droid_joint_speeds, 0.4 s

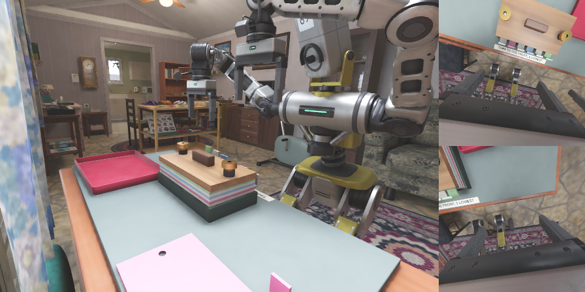R joints -15 129 31 111 -51 87 -144, 362 -293 168, 0 0 -100, 0 -100 0, 110. L joints 133 7 -101 73 132 -98 65, 404 -11 244, 0 0 -100, 0 -100 0, 110. Torso joints 236. Base. Camera 839 346 255, -64 -73 -24, -75 66 2

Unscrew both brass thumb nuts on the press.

[0.00, 0.01, 0.00, -0.01, 0.00, 0.00, 0.00, 0.00, 0.00, 0.00, 0.00, 0.00, 0.00, 0.00, 0.00, 0.00, 0.000, 0.159, -0.008, -0.182]
